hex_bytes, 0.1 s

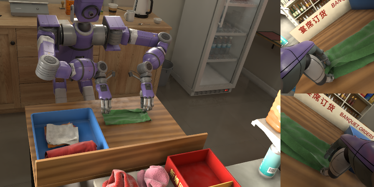R -41 900 1270, 8 99 -12, 35 -14 -93, 27, tips 15 26 125, 21 68 126, 4 67 126, -13 68 122. L 161 899 1333, 1 99 -14, -31 14 94, 26, tips 15 -26 124, 21 -68 125, 4 -67 125, -12 -67 121. Base. Camera 927, 8 52 85, 99 -16 0

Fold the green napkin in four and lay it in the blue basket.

800800800800800800B9080080080080080080080080080080080080080580B7FE800800800BAA800800800800800800800800800800800800800800800
